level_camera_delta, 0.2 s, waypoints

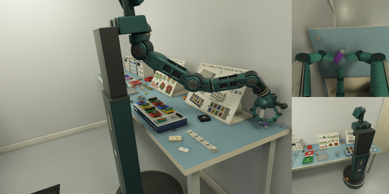R 538 492 863, 0 100 0, -98 0 18, 38, tips 0 -27 137, 24 14 137, -24 14 136. Base. Camera 509, -4 32 95, 99 11 0

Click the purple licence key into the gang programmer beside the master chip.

R500500500500500500499t500501500i499500500m501500500
